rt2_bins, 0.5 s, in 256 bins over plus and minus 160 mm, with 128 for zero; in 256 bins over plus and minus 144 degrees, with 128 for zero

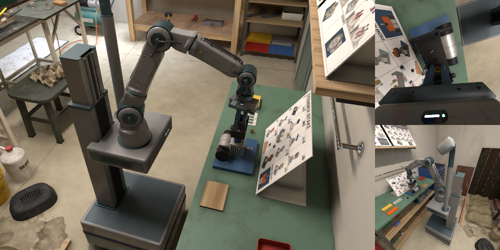R 539 63 178, 0 1 -100, -98 21 0, 16. Base. Camera 621 -967 987, -23 74 -63, 96 30 0

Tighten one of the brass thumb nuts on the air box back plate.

0 128 129 128 128 128 72 237 128 128 128
